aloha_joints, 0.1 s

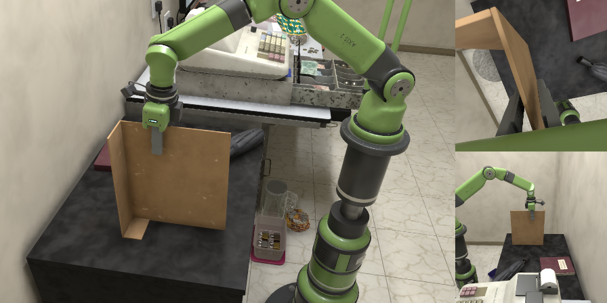R joints -20 50 68 -20 67 3, 510 178 232, 9 0 -100, 0 -100 0, 23. Camera 273 907 778, 9 -81 -58, -99 -14 5
[-0.350, 0.872, 1.195, -0.356, 1.164, 0.050, 0.22]

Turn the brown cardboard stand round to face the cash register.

[-0.350, 0.872, 1.195, -0.356, 1.164, 0.051, 0.29]
